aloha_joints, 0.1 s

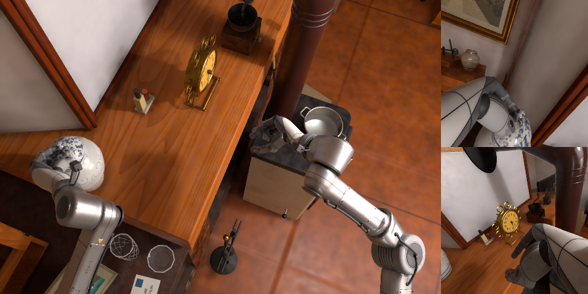R joints 107 11 -38 72 80 -72 80, 571 316 1562, -37 65 -67, 90 42 -9, 13, tips 15 30 134, 17 71 135, 7 47 80, -11 44 71. L joints 79 138 -56 112 69 -79 126, 340 767 1604, 77 29 -58, 35 -94 0, 3, tips 17 -38 133, 17 -66 136, 7 -49 67, -11 -47 60. Torso joints 871. Camera 129 243 2596, 35 14 -93, 38 -93 1
[1.376, 2.411, -0.969, 1.949, 1.196, -1.381, 2.205, 0.03, 0.017, -0.038, 0.133, 0.017, -0.066, 0.136, 0.007, -0.049, 0.067, -0.011, -0.047, 0.060, 1.860, 0.192, -0.663, 1.258, 1.404, -1.259, 1.397, 0.12, 0.015, 0.030, 0.134, 0.017, 0.071, 0.135, 0.007, 0.047, 0.080, -0.011, 0.044, 0.071, 0.871]

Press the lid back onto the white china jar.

[1.376, 2.411, -0.970, 1.948, 1.198, -1.381, 2.199, 0.04, 0.017, -0.037, 0.133, 0.017, -0.067, 0.135, 0.007, -0.049, 0.067, -0.011, -0.047, 0.059, 1.860, 0.193, -0.663, 1.258, 1.404, -1.259, 1.398, 0.12, 0.015, 0.030, 0.134, 0.016, 0.070, 0.135, 0.007, 0.047, 0.079, -0.011, 0.044, 0.070, 0.871]
